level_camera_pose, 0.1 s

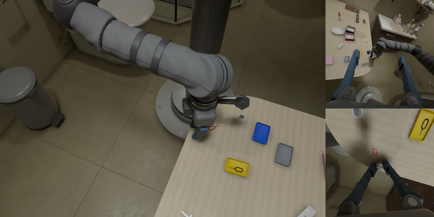R 76 648 305, 0 100 0, 10 0 -100, 19. L 264 258 438, -65 50 -58, -75 -28 60, 124. Camera 662, -3 86 50, 100 3 0
R519662326500600500510500400019 L566564359435550442425472560124

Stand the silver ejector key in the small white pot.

R519664327500600500526500403020
